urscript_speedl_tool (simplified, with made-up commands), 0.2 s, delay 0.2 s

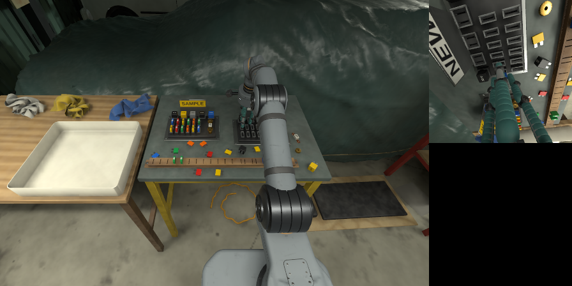R 149 676 732, 0 100 9, 50 8 -86, 34. Base. Head 0 49. Camera 755, 0 75 66, 100 0 0

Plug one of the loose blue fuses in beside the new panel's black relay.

speedl(in_tool([0.002, 0.001, 0.012, 0.00, 0.00, 0.00]), a=5)
rq_move(205)
set_base([0.000, 0.000, 0.00])
set_head([0.00, 0.00])
